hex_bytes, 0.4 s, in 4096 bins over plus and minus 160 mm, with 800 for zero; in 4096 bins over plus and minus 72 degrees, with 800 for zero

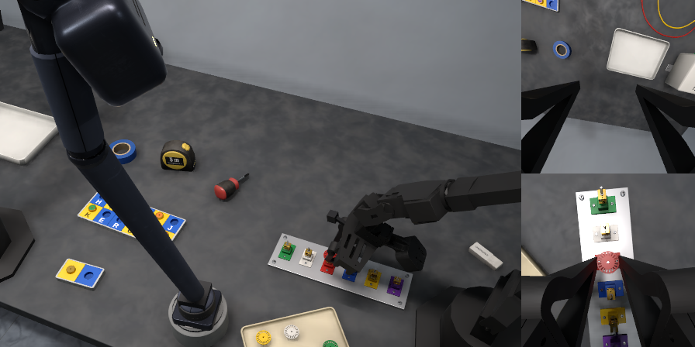R 131 839 599, -36 91 18, 40 -2 91, 25. L -484 592 974, -1 100 -3, -98 0 21, 66. Camera 1686, 0 72 69, 100 0 0

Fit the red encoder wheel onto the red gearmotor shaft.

7CB8048187FB7EF80360A800800800800800800000
